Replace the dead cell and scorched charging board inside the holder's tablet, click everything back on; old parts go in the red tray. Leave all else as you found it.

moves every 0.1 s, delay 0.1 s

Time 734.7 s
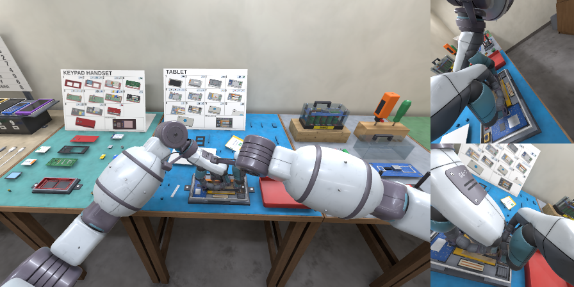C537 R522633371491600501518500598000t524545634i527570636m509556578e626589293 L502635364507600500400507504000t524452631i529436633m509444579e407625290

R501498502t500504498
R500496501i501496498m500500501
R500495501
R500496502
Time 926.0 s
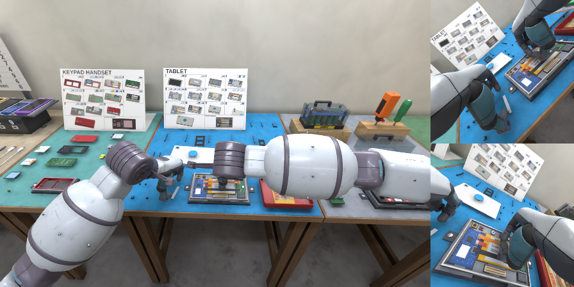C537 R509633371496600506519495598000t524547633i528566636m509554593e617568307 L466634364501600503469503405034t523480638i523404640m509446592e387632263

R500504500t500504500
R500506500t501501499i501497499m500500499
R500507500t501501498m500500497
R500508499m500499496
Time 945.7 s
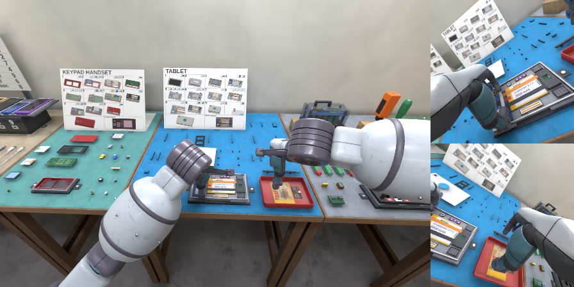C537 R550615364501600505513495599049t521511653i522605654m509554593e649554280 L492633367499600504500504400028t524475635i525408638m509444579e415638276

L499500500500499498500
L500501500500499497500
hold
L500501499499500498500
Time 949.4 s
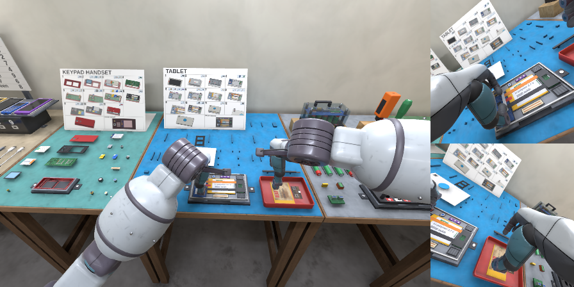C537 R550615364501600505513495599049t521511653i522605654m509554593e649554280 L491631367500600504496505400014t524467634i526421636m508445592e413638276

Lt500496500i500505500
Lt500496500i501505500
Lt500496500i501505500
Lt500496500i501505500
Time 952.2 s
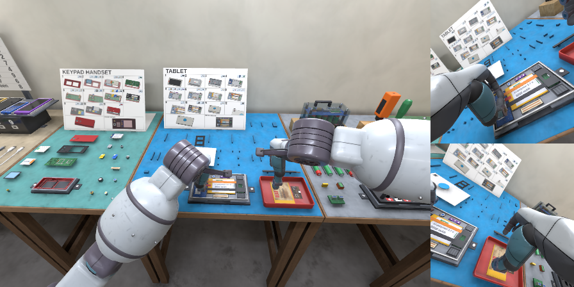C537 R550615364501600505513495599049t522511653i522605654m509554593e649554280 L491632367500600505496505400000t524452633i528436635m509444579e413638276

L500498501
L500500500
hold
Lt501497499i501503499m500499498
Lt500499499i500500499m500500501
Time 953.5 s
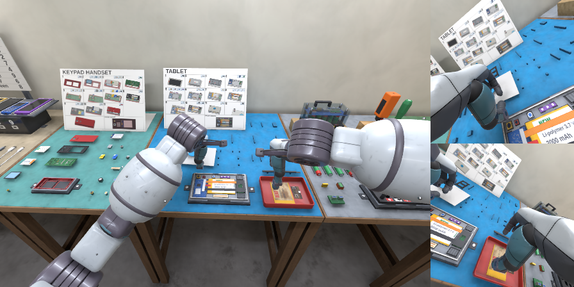C537 R550615364501600505513495599049t521511653i522605654m509554593e649554280 L488628397500600504501504400005t524460633i526423635m508445592e420628292

L493500556502498500500m500500501
L493500556502497500500e513477525
L493500555502497500500e514475526
L493499555502497500500e516474526
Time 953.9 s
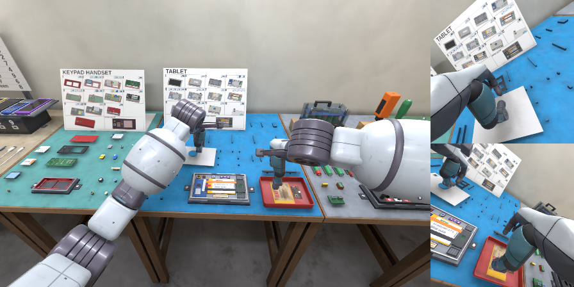C537 R550616364501600505513495599049t521511653i522605654m509554593e649554280 L485628421499600504504504400005t524460633i526423635m508446593e427618303

L494502549
L495504540502498500500
L497511525
L498518512
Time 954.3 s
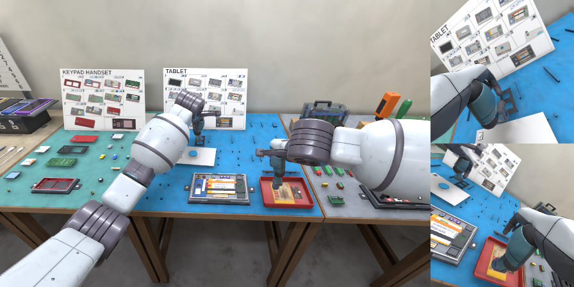C537 R550616364501600505513495599049t522511653i522605654m509554593e649554280 L484629437499600504507504400005t524460633i526423635m508446593e432610310

L499518503
L500510500
hold
hold
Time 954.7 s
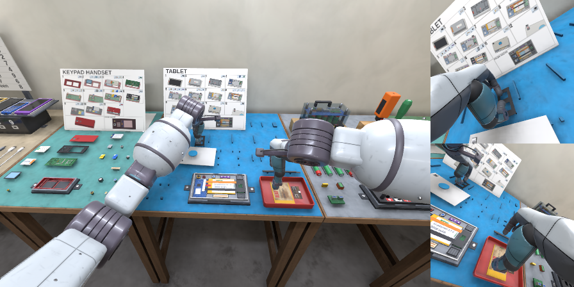C537 R550615364501600505513495599049t521511653i522605654m509554593e649554280 L483635438499600505507505400005t524460633i526423635m508446593e434611310

hold
L500504500
L501509500
L501510500
L501508500
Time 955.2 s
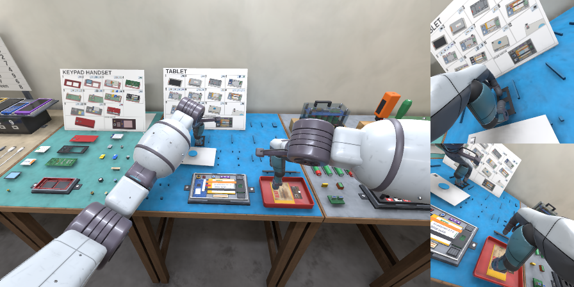C537 R550615364501600505513495599049t521511653i522605654m509554593e649554280 L483636438499600506507506400005t524460633i526423635m508446593e434612310

L500504500
Lt500500501
Lt500500501i500502500
Lt500496501i500505500
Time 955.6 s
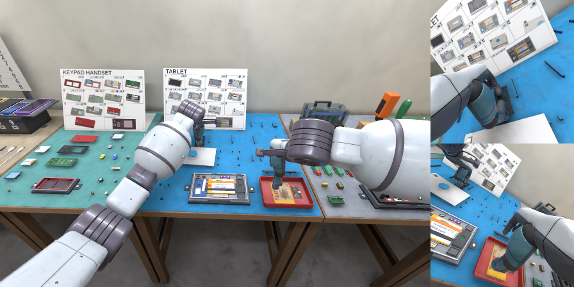C537 R550615364501600505513495599049t521511653i522605654m509554593e649554280 L484638438499600506507506400004t524459632i526423635m508446593e434612309

hold
Li500505500
Lt500502500i500505500
Li500505500
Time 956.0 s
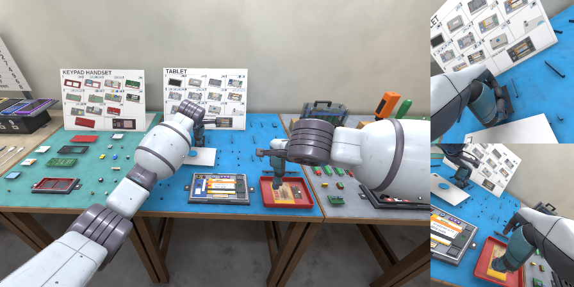C537 R550615364501600505513495599049t521511653i522605654m509554593e649554280 L484638438499600506507506400000t524456633i527429636m508446593e434612309

Lt501500500i500501499
Lt501496499i500501499m500500497
Lm500501496
L500500500t501496499i501502499
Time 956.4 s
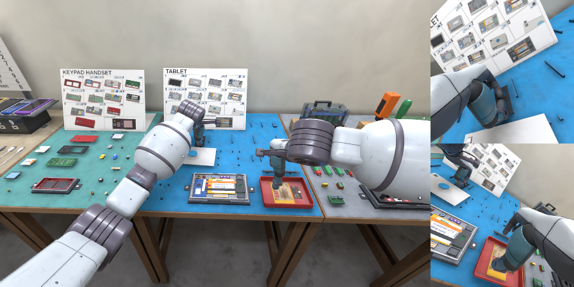C537 R550615364501600505513495599049t521511653i522605654m509554593e649554280 L484638438499600506507506400000t524457633i527430635m508445591e434612309

L500497500m500500496
L500495501i500503498m500500496
L500492501t500497499m500500496
L500490500m500500496
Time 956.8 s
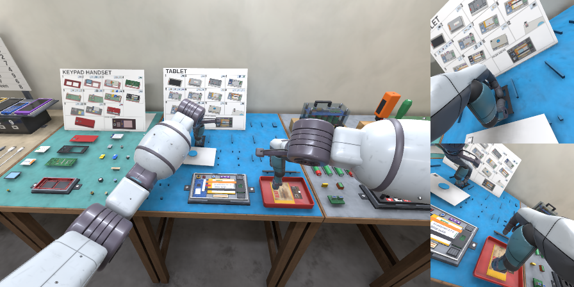C537 R550615364501600505513495599049t521511653i522605654m509554593e649554280 L484637438499600506507506400000t524456633i528430635m508446587e434612309

L500488499
L500492500m500499497
hold
hold
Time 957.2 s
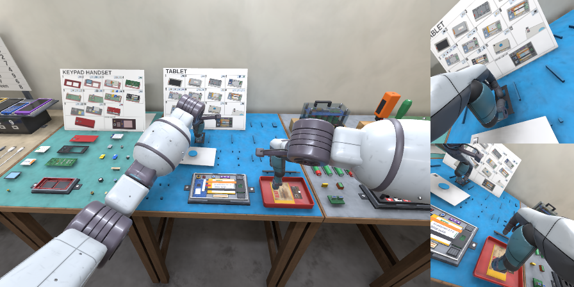C537 R550615364501600505513495599049t521511653i522605654m509554593e649554280 L484633438499600506507506400000t524456633i527430635m508446583e434611310

hold
L500490495
L501482489
L502485473499500500500e487509492
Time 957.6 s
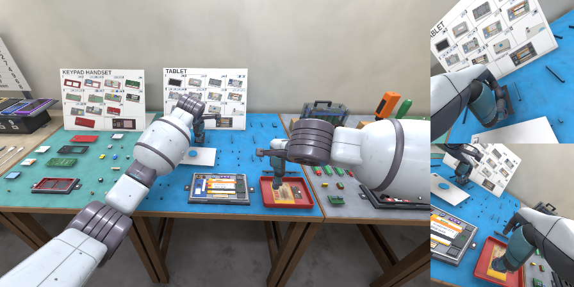C537 R550616364501600505513495599049t521511653i522605654m509554593e649554280 L484632438499600506507506400000t524456633i527430635m508445582e434611310

L503495458e482519483
L502500450498500500500
L503500449
L503501449498500500500
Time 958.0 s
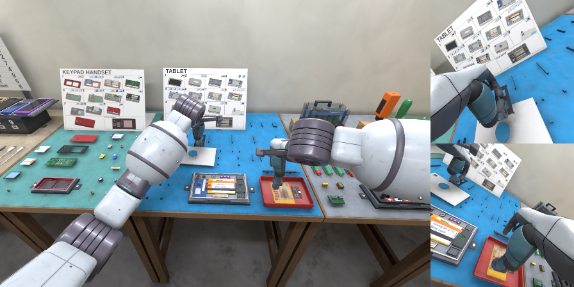C537 R550615364500600505513495599049t521511653i522605654m509554593e649554280 L485628422499600505507505400000t524456633i527430635m508445582e427617304

L504501449497500500500
L503501448
L503500448e487515479
L503501448497500500500
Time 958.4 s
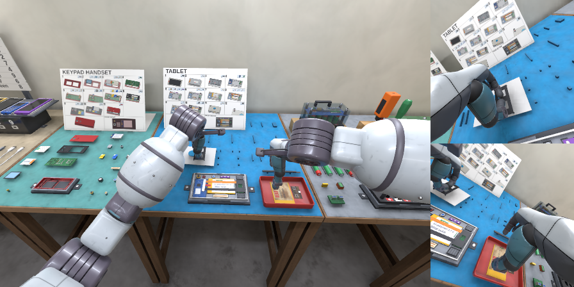C537 R550615364500600505513495599049t521511653i522605654m509554593e649554280 L486628401500600504507504400000t524456633i527430635m508445582e422627293

L503500449
L504501449497500500500
L504501451
L503502458497500501500
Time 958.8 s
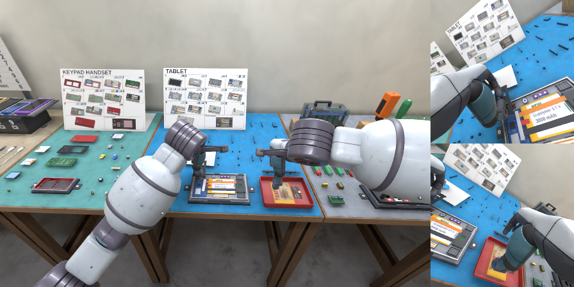C537 R550615364500600505513495599049t521511653i522605654m509554593e649554280 L487628379500600502507502400000t524456633i527430635m508445582e417634284

L502505468e494507487
L501510482
L500513494
L500510499
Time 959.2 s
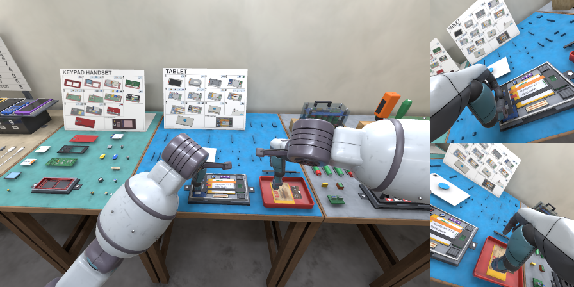C537 R550615364501600505513495599049t521511653i522605654m509554593e649554280 L488630365499600500507500400000t524456633i527430635m508445582e414638277

hold
hold
hold
hold
L500502501
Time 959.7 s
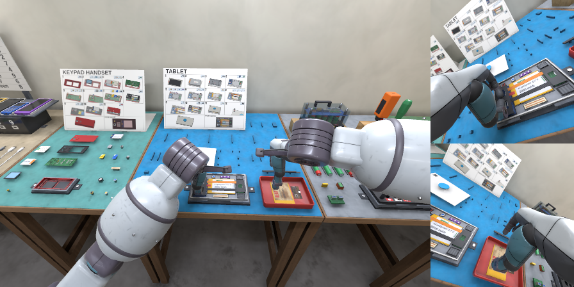C537 R550615364501600505513495599049t521511653i522605654m509554593e649554280 L488632365499600500507500400000t524456633i527430635m508445582e414638276

L500505501
L500505500
L500504500
hold
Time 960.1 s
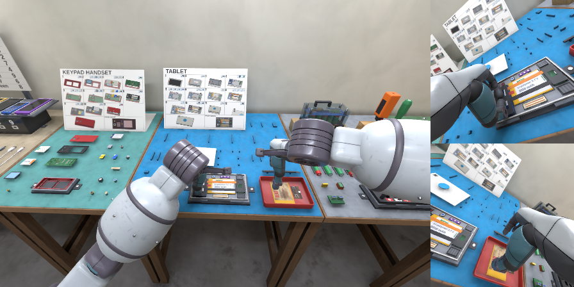C537 R550615364501600505513495599049t522511653i522605654m509554593e649554280 L488634365499600499507499400000t524456633i527430635m508445582e414639275

L500502500
L500504500
L500506500
L500509500
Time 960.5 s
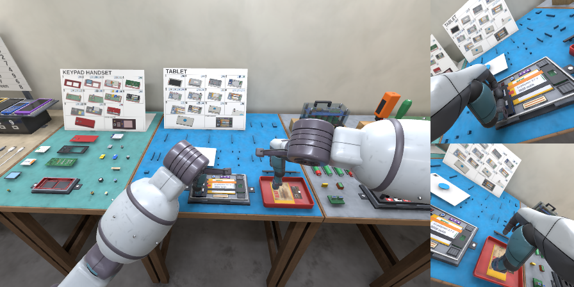C537 R550615364501600505513495599049t521511653i522605654m509554593e649554280 L488634365499600500507500400000t524456633i527430635m508445582e414639275

L500512500
L500514500
L500516500
L500518500
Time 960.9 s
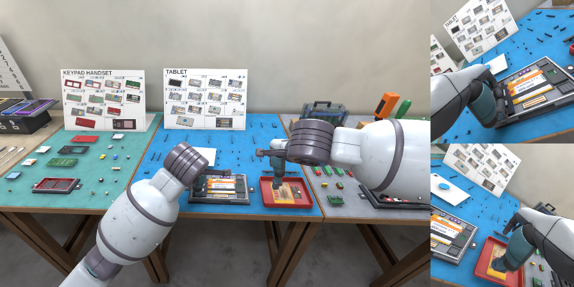C537 R550615364501600505513495599049t521511653i522605654m509554593e649554281 L488635366500600501507501400000t524456631i527430634m508445582e414640275

L500520500
hold
hold
L500512501
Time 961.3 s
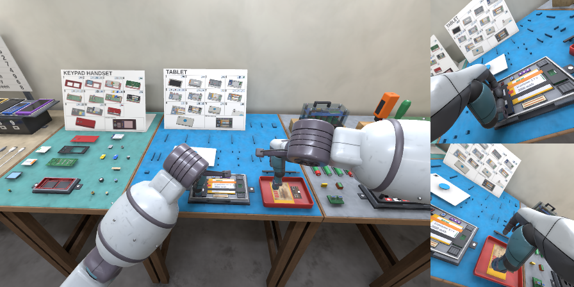C537 R550615364501600505513495599049t521511653i522605654m509554593e649554281 L488635366500600502507502400000t524456631i527430633m508445582e414640274

L500505501
L500501501
L500499500t500497500m500500499
L500499500t500499499i500500499
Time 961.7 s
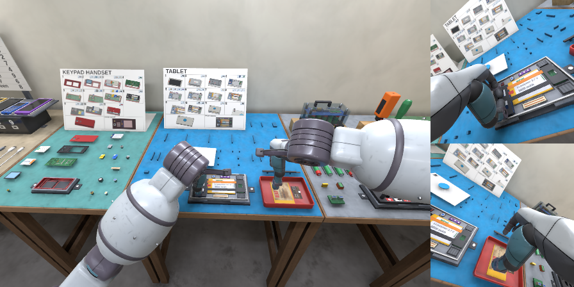C537 R550615364501600505513495599049t521511653i522605654m509554593e649554280 L488635365499600500507500400000t524456632i527430635m508445582e414639274

Lt500500499i500499499m500500501
Lt500501499m500500501
Lt500502499i500498499
Li500498500
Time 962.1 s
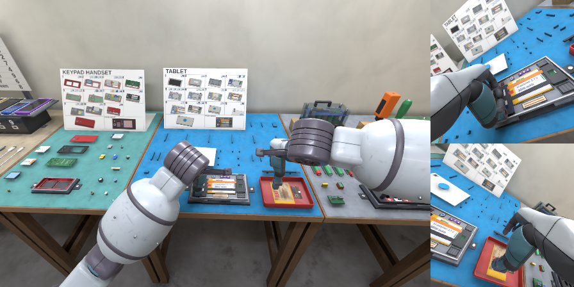C537 R550615364501600505513495599049t521511653i522605654m509554593e649554280 L488635365499600500507500400000t524456631i527430634m508445582e415639275

Lt500504500i499496500
Li499495500
hold
Li499496500
L499499501
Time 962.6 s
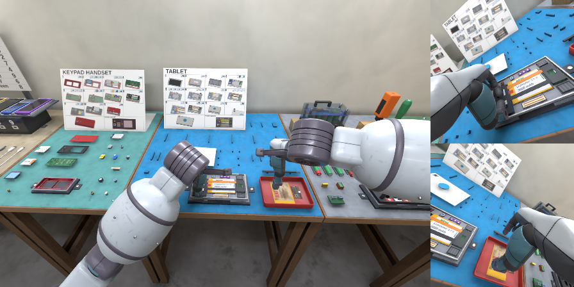C537 R550615364501600505513495599049t521511653i522605654m509554593e649554280 L488635365499600500507500400002t524459631i527427633m508445582e415639275

L499497501i499496501
L500494501t500501501m500500501
L501492500m500501505
L500490500t500501502i500500501m500500507e499496507
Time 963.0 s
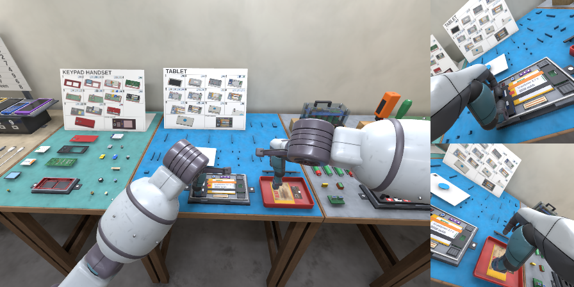C537 R550615364501600505513495599049t521511653i522605654m509554593e649554280 L488633365499600500507500400005t524460631i527423634m508445582e415639275

Li500500501m500500507
Lm500500506
Lm500500503
Lm500500502
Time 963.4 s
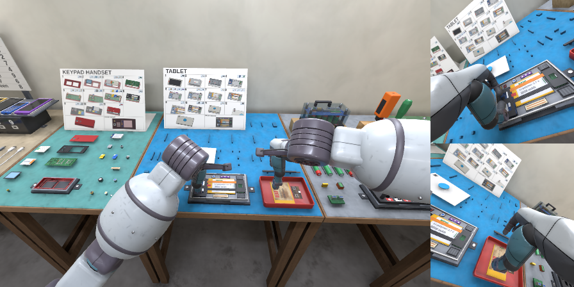C537 R550615364501600505513495599049t522511653i522605654m509554593e649554280 L488631365499600500507500400006t524461633i526423635m508446591e415638277

R501500500 L500499501t500501500i499498500m500500501
R508500500 L498495508t500505500i499495500
R516500500 L496491517501501500500t500509501i499491500m500500501
R519500499 L494493530501503500500t501511501i499490500
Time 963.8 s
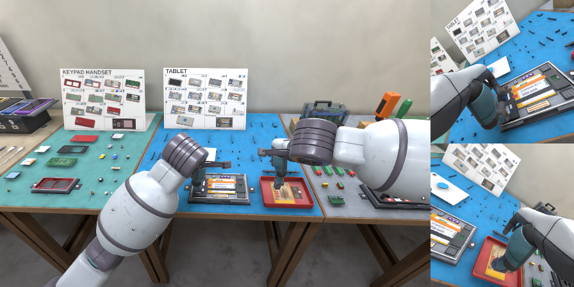C537 R553615364501600505513495599049t522511653i522605654m509554593e650554279 L487629367499600500507500400010t524463633i526420635m508446592e415637278

R516500499 L491497540502505500500t501510500i499491500
R509500500 L489500546502505500500t500506500
L488500547502505500500t500503499
L489500547502505500500e496484518
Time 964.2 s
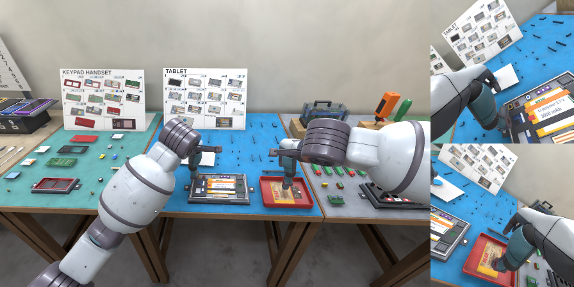C537 R558615364501600505513495599049t521511653i522605654m509554593e653553274 L484628384499600501500501400026t524474634i525410635m508446593e414632285

L489500547503505500500e496483517
L489500545503505499500
L490501540503505499500
L493505529
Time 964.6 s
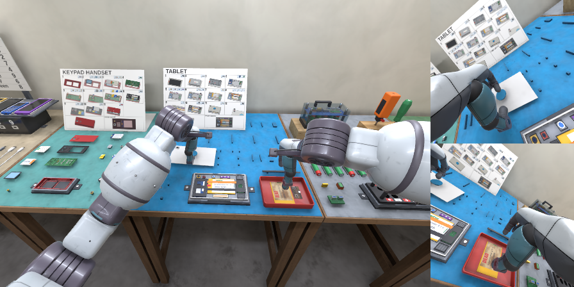C537 R558615364501600505513495599049t521511653i522605654m509554593e653553274 L479628404499600503493503400026t524475633i525409635m508446593e414625293

L496508518502502500500
L499507507
hold
L500500500
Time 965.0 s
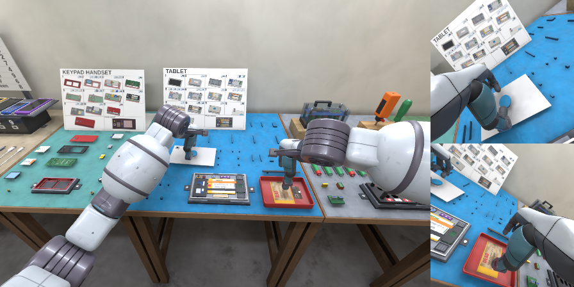C537 R558615364501600505513495599049t521511653i522605654m509554593e653553274 L478630410499600505490505401026t524475633i525409635m508446593e415623295

hold
L500501500
L500505500
L501508500
L501509500
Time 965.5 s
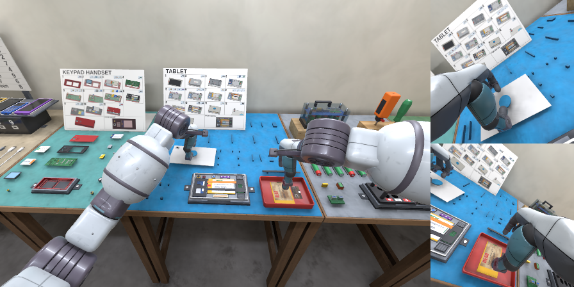C537 R558615364501600505513495599049t521511653i522605654m509554593e653553274 L478631410499600506490505401026t524475633i525409635m508446593e415623294

L500508500
hold
hold
Lt500498500i500502500
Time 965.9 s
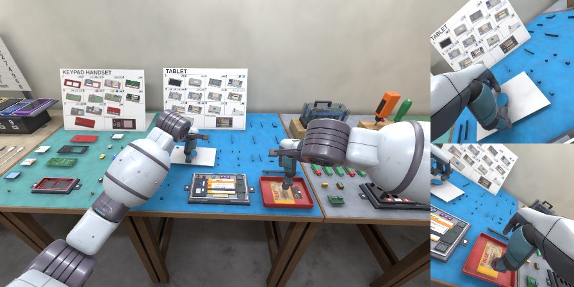C537 R558615364501600505513495599049t521511653i522605654m509554593e653553274 L478634410499600506490505401026t524475633i525409635m508446593e415624293

Lt500495500i501505500
hold
Lt500496500i501505500
Li500505500
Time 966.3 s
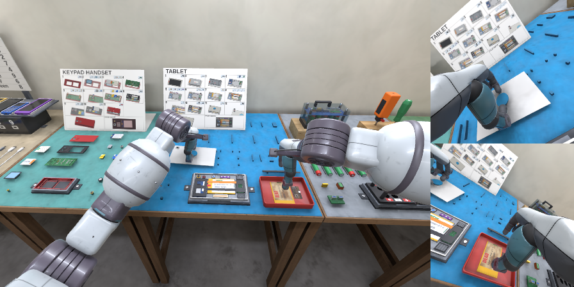C537 R558615364501600505513495599049t521511653i522605654m509554593e653553274 L478634410499600506490505401020t524470633i526414635m508446593e415624293

Lt500498500i500505500
Lt499498500i500505500
Lt500502500i500501500
Lt500499499i500502498m500500499
Lt501497499i501504498m500500496
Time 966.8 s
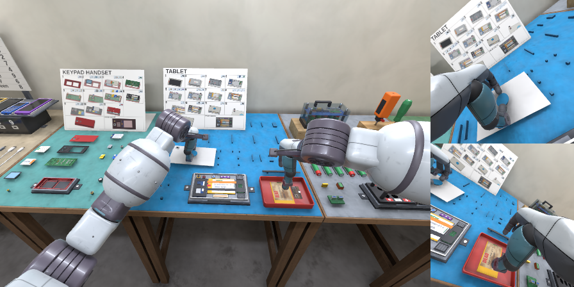C537 R558615364501600505513495599049t521511653i522605654m509554593e653553274 L478634410499600506490506401017t524469633i526418636m508446593e415624294

Lt500497499
L500498500t500496499i501505499m500500496
L500496500i501506498m500500496
L501493500t500495498i501507497m500500496
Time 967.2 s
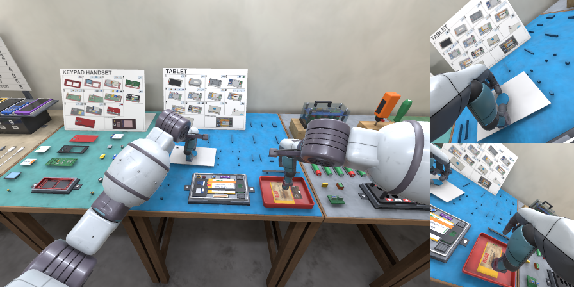C537 R558615364501600505513495599049t521511653i522605654m509554593e653553274 L478634410499600505490505401016t525469633i526418636m509446589e415624294

L500492500i501508497m500500496
L500490500
L500489500m500500496
L500492500
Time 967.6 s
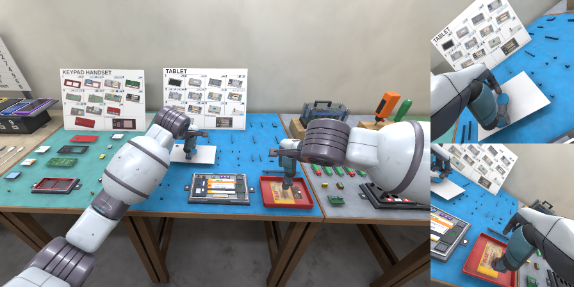C537 R558615364501600505513495599049t521511653i522605654m509554593e653553274 L478630410499600506490506401016t525468634i526418636m509446584e415623295

Lm500500496
Lt500497498i501506498m500499497
Lt500498499i501504499m500499499
L501499499m500500502
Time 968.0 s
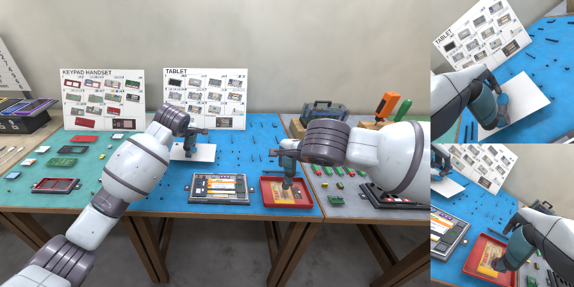C537 R558615364501600505513495599049t521511653i522605654m509554593e653553274 L478629410499600506490505401016t525468634i526418636m509445580e415623295

L504493494i501505498m500500503
L508488487m500500503
L516490475500499500500
L523496464
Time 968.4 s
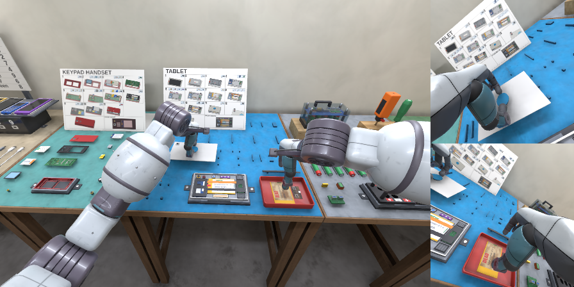C537 R558615364501600505513495599049t521511653i522605654m509554593e653553274 L480625406499600506491506401016t525468634i526418636m509445582e416624294

L527500458499499500500m500500501e505513488
L527500457499498500500t500497498e505512489
L527501457i501506498m500500499
L527501457499499501500t500496498m500500497
